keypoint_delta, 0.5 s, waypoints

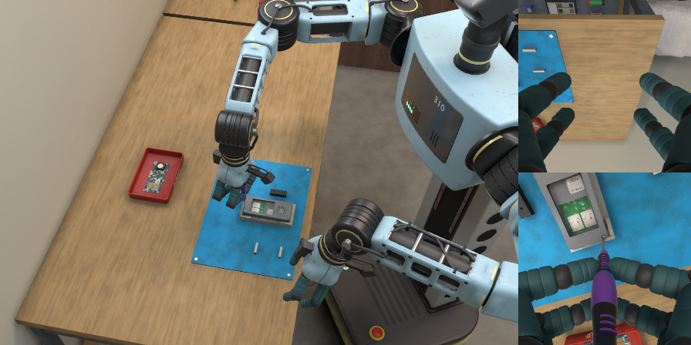R -50 1058 765, -1 100 0, -49 -1 -87, 3, tips 18 -10 107, 19 9 107, -19 5 109, -19 -5 109. L 78 957 497, -34 94 7, -19 0 -98, 58, tips 19 37 131, 19 -36 131, -19 -37 131, -19 36 131. Base. Camera 1135, 0 79 62, 100 0 0

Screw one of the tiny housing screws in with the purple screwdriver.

R501502499497501498501501506t500510492i507485486m500483483r500517483 L500500500499500495500500504t500500500i500500500m500500500r500500500
